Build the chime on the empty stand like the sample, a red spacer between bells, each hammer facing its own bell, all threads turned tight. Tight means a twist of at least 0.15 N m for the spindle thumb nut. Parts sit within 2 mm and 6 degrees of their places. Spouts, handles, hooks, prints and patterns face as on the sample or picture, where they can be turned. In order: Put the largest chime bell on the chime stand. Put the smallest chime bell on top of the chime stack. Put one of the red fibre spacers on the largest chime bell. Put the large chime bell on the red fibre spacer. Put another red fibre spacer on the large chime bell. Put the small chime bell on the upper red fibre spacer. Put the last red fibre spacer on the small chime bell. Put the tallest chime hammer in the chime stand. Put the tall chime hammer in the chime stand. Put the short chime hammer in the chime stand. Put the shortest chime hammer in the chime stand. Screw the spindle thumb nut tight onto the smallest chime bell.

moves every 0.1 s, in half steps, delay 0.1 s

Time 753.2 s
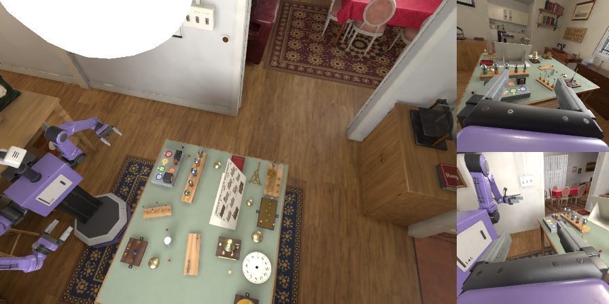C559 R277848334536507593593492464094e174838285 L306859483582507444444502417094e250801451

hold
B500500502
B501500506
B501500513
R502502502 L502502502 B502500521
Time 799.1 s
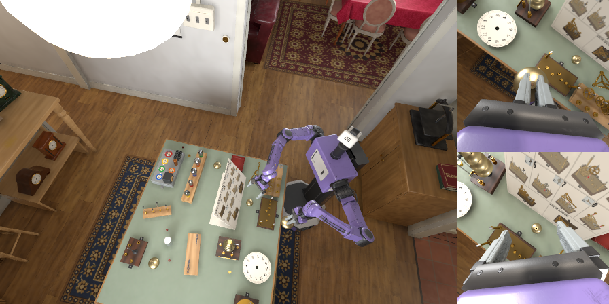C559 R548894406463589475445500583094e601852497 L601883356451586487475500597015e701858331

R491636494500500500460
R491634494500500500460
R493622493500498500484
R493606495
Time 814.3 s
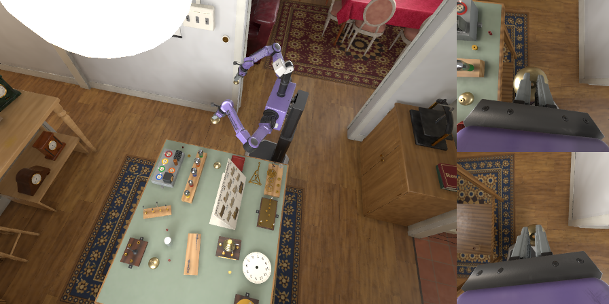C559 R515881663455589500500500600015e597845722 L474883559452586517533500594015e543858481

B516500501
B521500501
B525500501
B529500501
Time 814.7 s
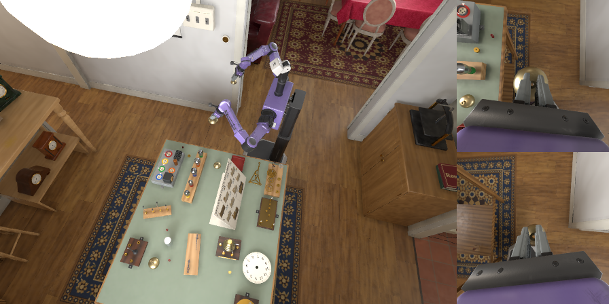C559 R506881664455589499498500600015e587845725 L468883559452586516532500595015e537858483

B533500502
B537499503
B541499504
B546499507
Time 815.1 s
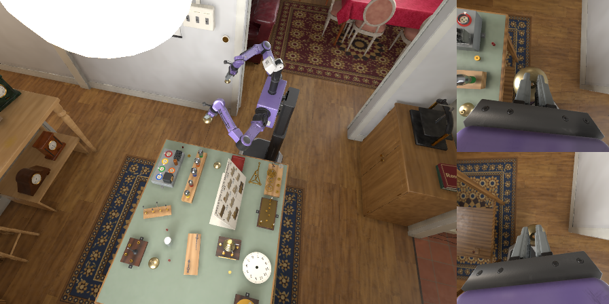C559 R492881666455589498496500600015e570845729 L455883561452586515530500595015e525858486

B549500510
B553500511
B556500511
B559500512
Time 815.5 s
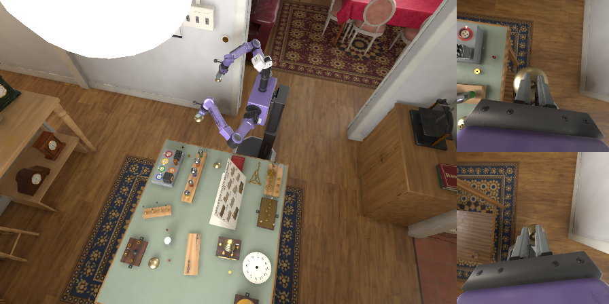C559 R469881669455589497493500600015e545845734 L436883563451586514527500596015e507858490

B561500514
B564500515
B567500516
B570500518
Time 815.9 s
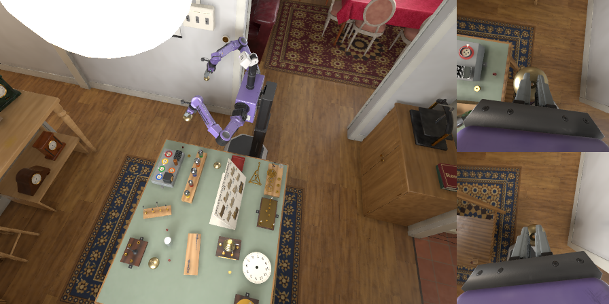C559 R441881672455589495489500599015e513845740 L412883564451586512523500597015e486858495

B572501519
B573501519
B574501518
B575501517
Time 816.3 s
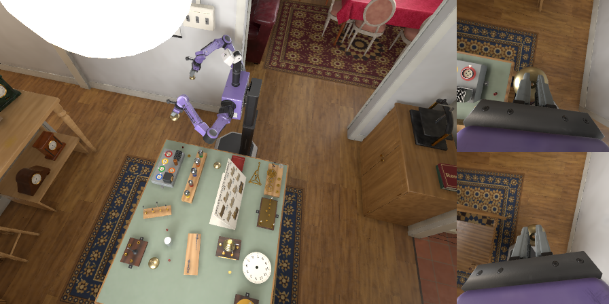C559 R408881673456589493484500599015e477845744 L385884563450586509518500598015e462858498

B577501519
B577501518
B578501519
B578501519
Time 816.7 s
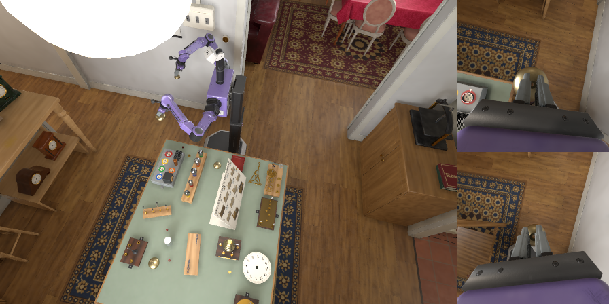C559 R374881672456589491479500598015e438845747 L356884562450586506513500599015e437858500

B578501519
B577501518
B576501518
B575501518
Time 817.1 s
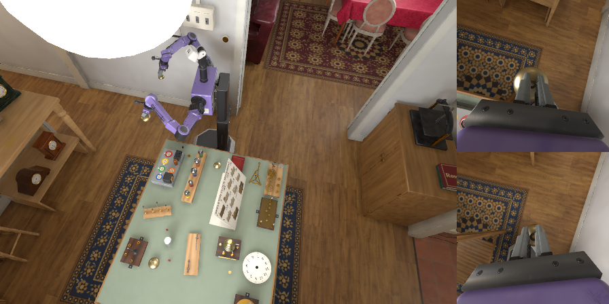C559 R339881669457589488474500597015e399845748 L327884558450586504507500600015e411858501

B574501518
B573501518
B571501517
B569501516
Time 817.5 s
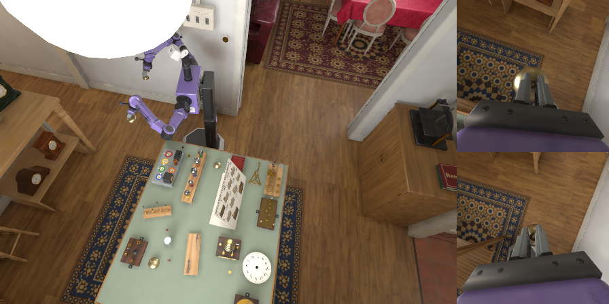C559 R310881666457589486469500595015e371845747 L303884554450586501503500600015e393858501

B567501516
B565501515
B562501514
B558501513
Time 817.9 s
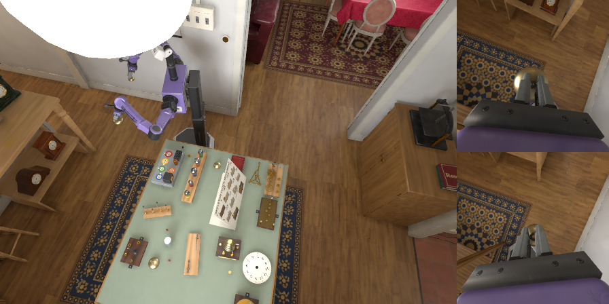C559 R276881660458589484464500593015e329845744 L275884548450586499498500600015e365858500

B555501513
B552501512
B549501511
B545501510
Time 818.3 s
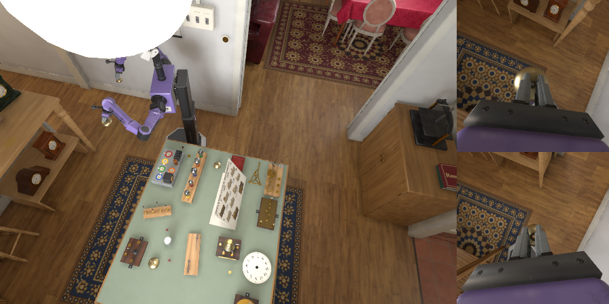C559 R252881654459589482461500592015e303845740 L256884542450586497494500600015e348858498

B541501508
B537501507
B533501506
B529500506
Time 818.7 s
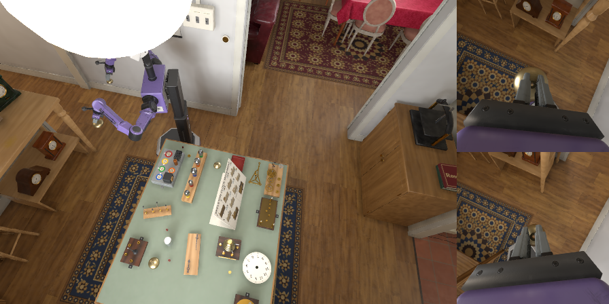C559 R234881650459589481458500591015e284845737 L241883538450586495491500600015e336858496

B524500504
B519500504
B515500505
B511500504
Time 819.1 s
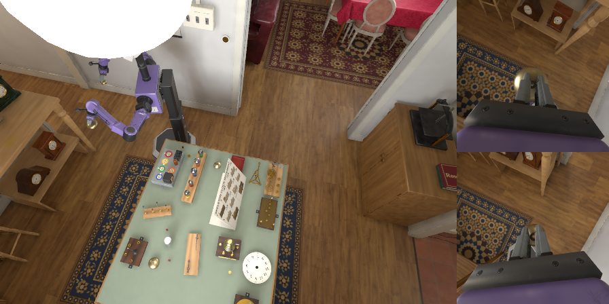C559 R225881648460589481457500590015e276845736 L233884536450587495490500599015e329858495

B506500503
hold
hold
hold
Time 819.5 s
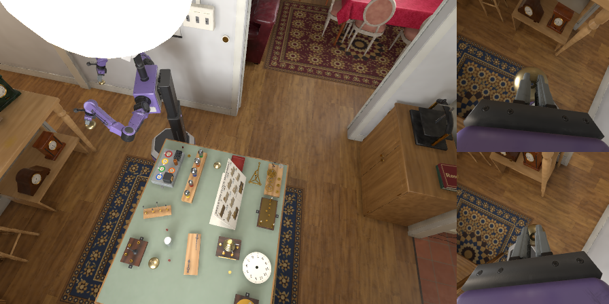C559 R222881647460589481457500590015e272845735 L231884535450586494489500599015e327858495

hold
hold
hold
B502500502
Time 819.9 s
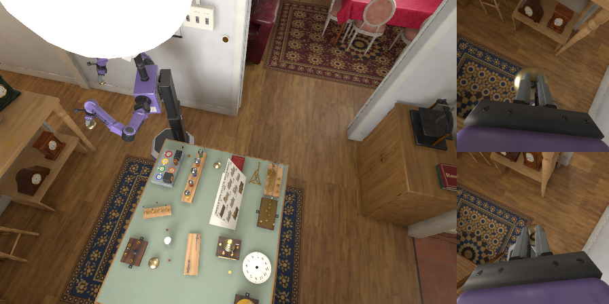C559 R222881647460589480457500590015e272845735 L231883535450586494489500599015e327858495

B505500505
B509500511
B514500516
B519500521
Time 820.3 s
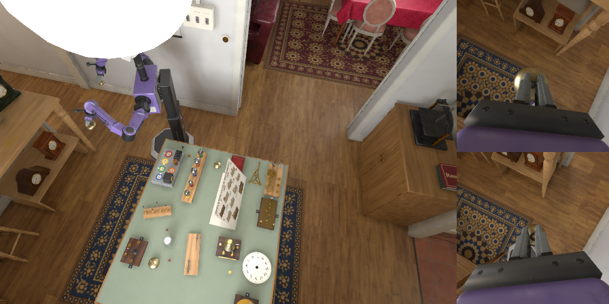C559 R220881644460589479455500589015e265845733 L231883532450586493487500599015e328858494

B523500525
L499502496 B527501531
R499500496 B532501536
B536501540
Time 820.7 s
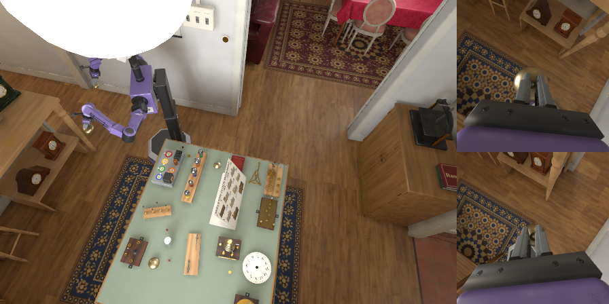C559 R209881632462589476447500585015e245845724 L229883522451586489479500598015e329858491

L499502494 B539501543
B543502549
R499500496 B547502554
R501500494 B550503557
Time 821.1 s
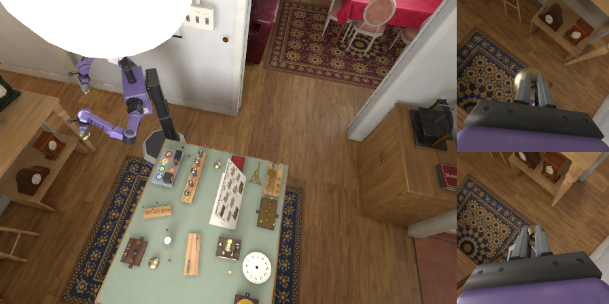C559 R192881611465589471436500577015e215845706 L228883505453586483466500594015e331858487

L501502494 B553503560
B557503564
B560504567
B563504572
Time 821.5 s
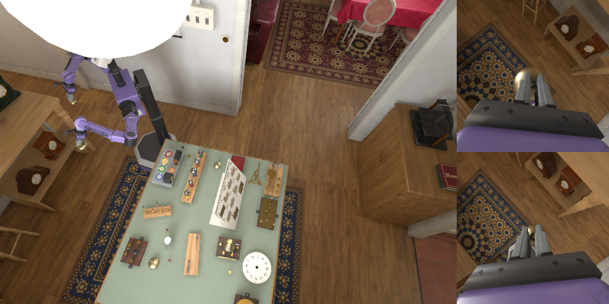C559 R176881579471589466424500565015e180845675 L230883481457586474449500586015e334858483

B565505574
B567505575
B569505578
B571506579
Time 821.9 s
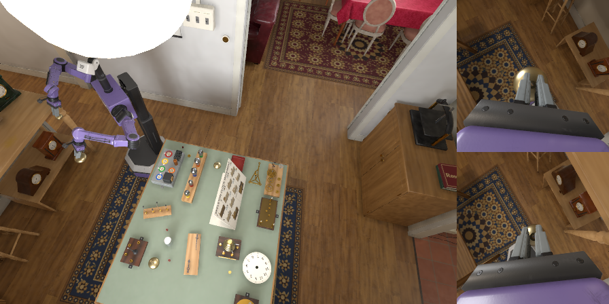C559 R164881537479589460411500546015e146845631 L238883453463586465432500573015e340858479

B573506583
B575506583
R503500495 L504502497 B576506583
B576507586
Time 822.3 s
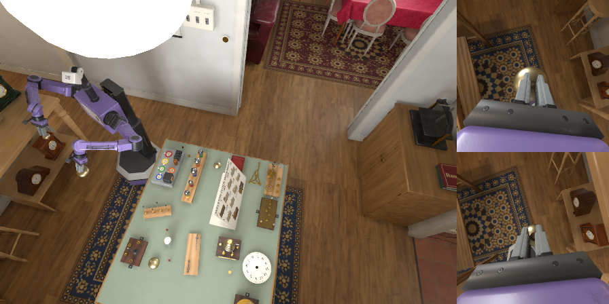C559 R161881489490589456403500523015e120845575 L254883426473586457416500554015e346858475

B577507587
B577507586
B577507585
B577507586
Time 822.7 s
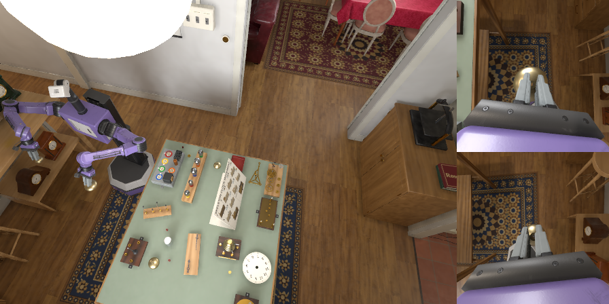C559 R172881438502589455400500497015e110845511 L278883402485586452405500530015e354858474

B577507585
B576507584
B575507583
B574506581
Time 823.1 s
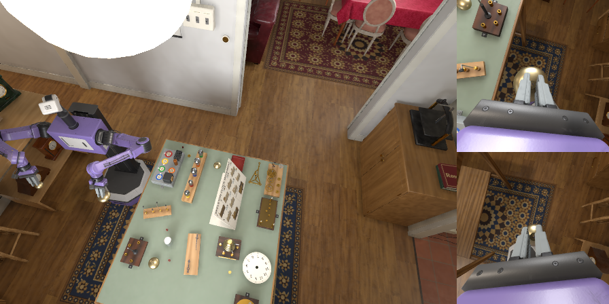C559 R195881393513589457404500471015e116845447 L307883385498586450400500504015e362858474

B573506579
B571506577
B569506575
B567505571
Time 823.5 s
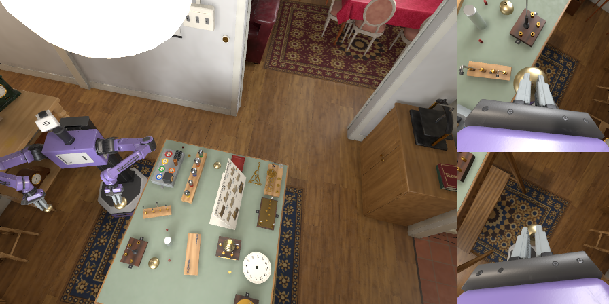C559 R227881357523589462414500448015e137845391 L337883377510586451402500480015e369858477

B564505568
B562504565
B559504562
R498498502 B556503559
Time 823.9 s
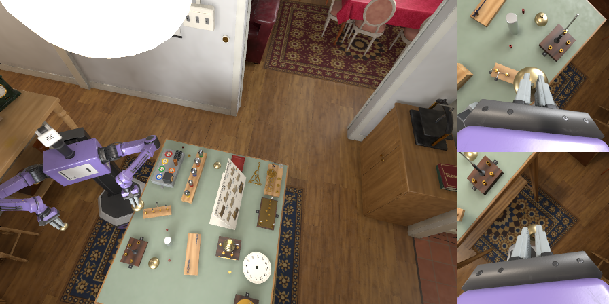C559 R262881332531589468427500431015e166845347 L365884375521586454409500459015e374858480

B553503556
L498498502 B550502551
B546502548
L498498500 B543502545
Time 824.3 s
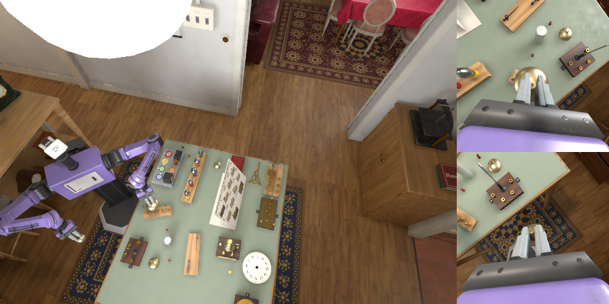C559 R294881318536589474441500419015e195845317 L388884378528586458417500444015e378858483

R496500503 B539501541
B535501535
L498500500 B531501532
B527501528
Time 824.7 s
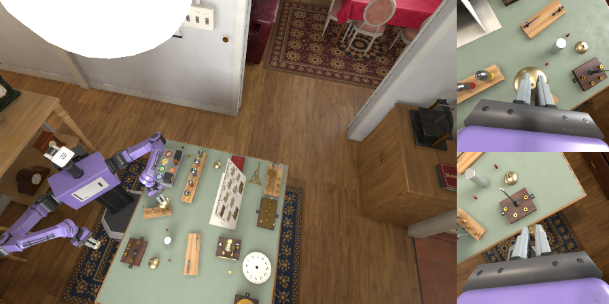C559 R315881312539589478450500413015e214845302 L402884383533586462424500435015e380858485

B523500522
B518500518
R496498499 L496498499 B514500515
B510500512
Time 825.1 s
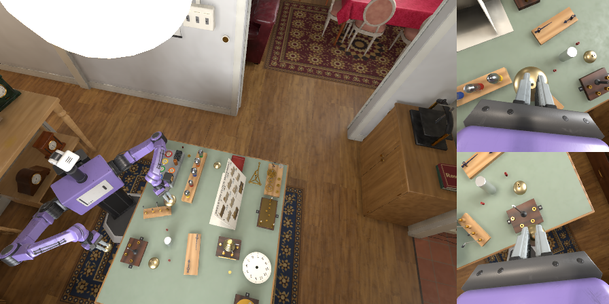C559 R331881309540590481458500409015e232845290 L412884386536586465430500429015e382858486

R496498501 B506500507
hold
hold
hold
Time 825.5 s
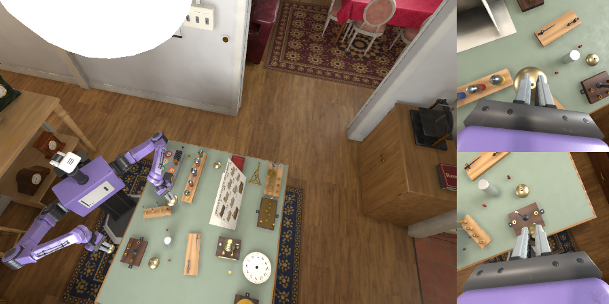C559 R334881308541589482459500409015e234845289 L414884386536586465431500428015e383858486

hold
hold
hold
hold
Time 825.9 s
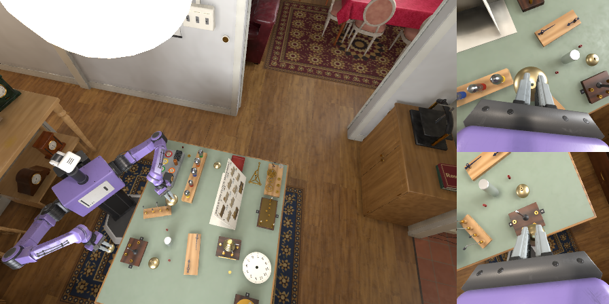C559 R334881308541589482459500409015e234845289 L414884387536586465431500428015e383858486

hold
R493500493 L491500494500502500500
R485500485 L482500483500504500500
R471502465 L462500463500508500500
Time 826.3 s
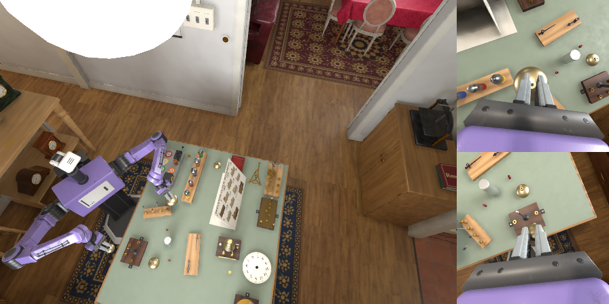C559 R334881308541589482459500409015e233845289 L413884387536586465431500428015e383857486

R453502448 L444498444500510500500
R437504429 L424496423500514500500
R422506414 L408494408500518500500
R416508405 L398496400500520500500
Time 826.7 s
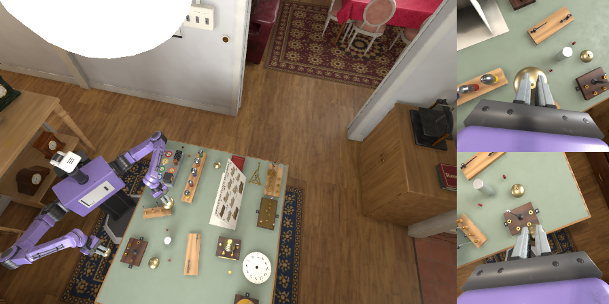C559 R327881300541589482459500409015e223850289 L405883378534587464427500432015e384848479

R413510401 L396496396498522500500
R411510400 L394498397498522500500
R413510401 L394498397498522500500
R421508410 L394500397498522500500
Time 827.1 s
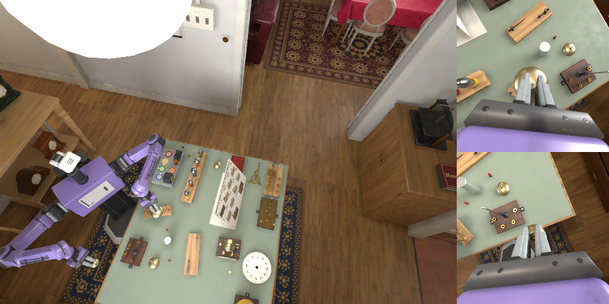C559 R313883284541589482459500409015e208858292 L389883362530586460420501440015e385837464

R431506422 L394502397498522500500
R448504443 L394504397498522500500
R464502460 L394508397498520502500
R480500480 L396510398498520502500
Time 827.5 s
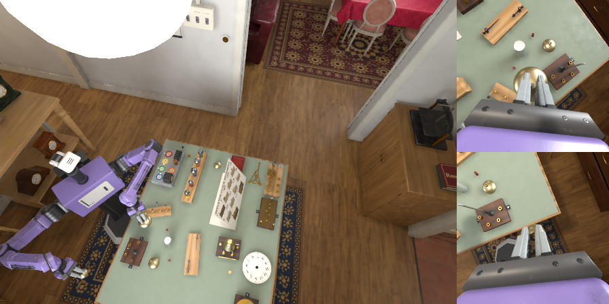C559 R302884272541589482459500409015e201863295 L372883345526586457413501450015e384830447

L397514400498520502500
L406516409498520500500
L417518421498518500500
L439520441
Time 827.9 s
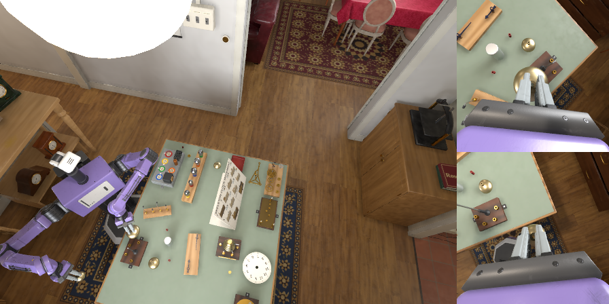C559 R301884270541589482459500409015e201863295 L357885330520587454409500459015e380828429

L459520459498508500500
L477518478
L490516490
L497510496500502500500
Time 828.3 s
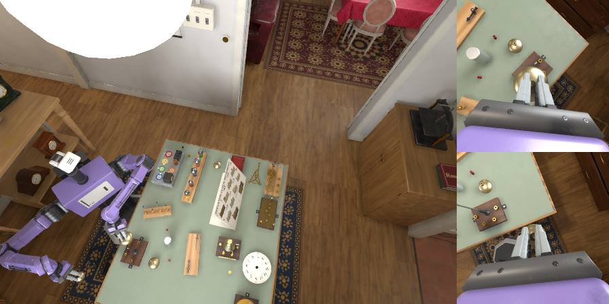C559 R301884270541589482459500409015e201863295 L350889323518586453407500464015e378828423

hold
R500500500
L500500502
hold
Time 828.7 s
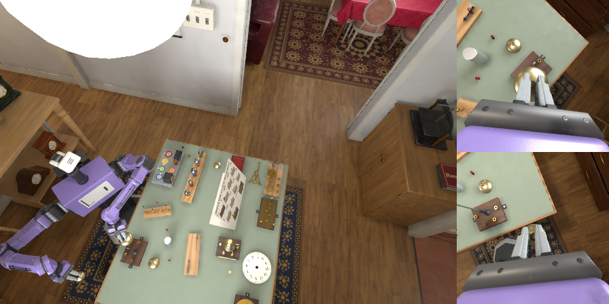C559 R301884270541589482459500409015e201863295 L350890323518586453407500464015e378829422

hold
hold
hold
hold
R498498502 L498498502
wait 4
L504500487
L511500471
L518502447
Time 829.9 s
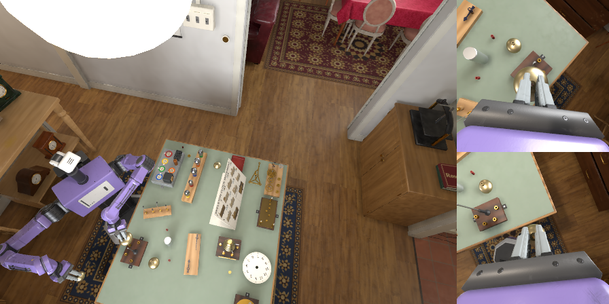C559 R301883270541589482459500409015e201863295 L350889323518586453407500464015e378829421

L525504430
L522512436
L517522454
L509532476
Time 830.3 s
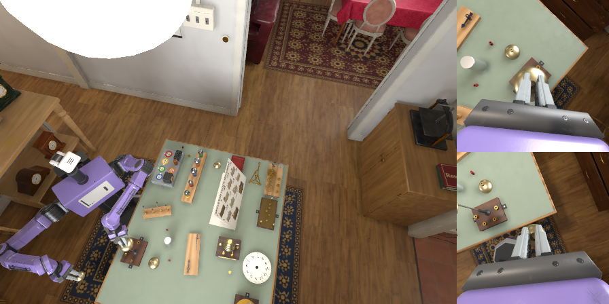C559 R301883270541589482459500409015e201863295 L353891313518587453407500464015e376832414

L504536489
L500534498
L500528500
L500520500
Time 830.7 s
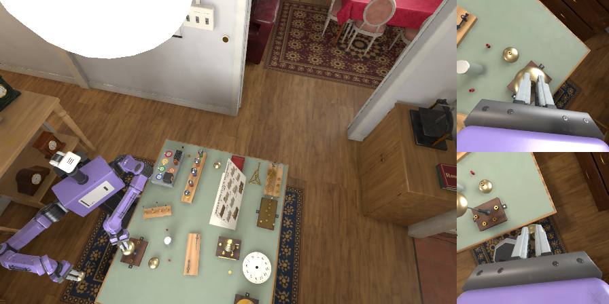C559 R301883270541589482459500409015e201863295 L354896311518586453407500464015e377834412

L500514500
hold
L498504502
hold
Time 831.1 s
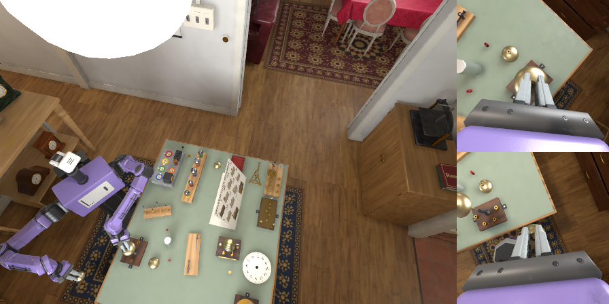C559 R301883270541589482459500409015e201863295 L354898310518586453407500464014e377834412

hold
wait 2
L498504502
L498512502
L498528502
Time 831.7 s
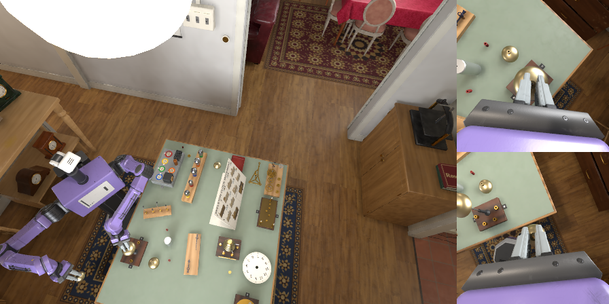C559 R301883270541589482459500409015e201863295 L354899310518586453407500464014e377835412

L498542502
L498556502
L498568502
L498576502
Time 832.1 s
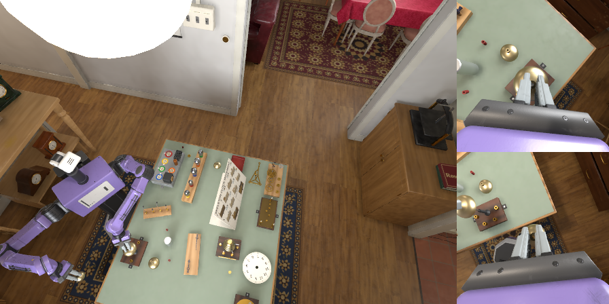C559 R301883270541589482459500409015e201863295 L354905310518586453407500464014e378838410

L498578502
L498572502
L498562502
L498548502
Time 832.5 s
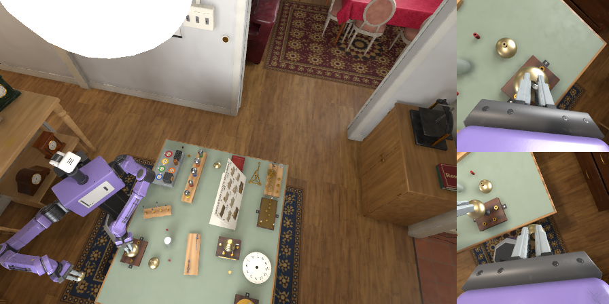C559 R301883270541589482459500409015e201863295 L354917310518586453407500464014e379842407

R498500502 L498536502
L498524502
L498514502
L498508502
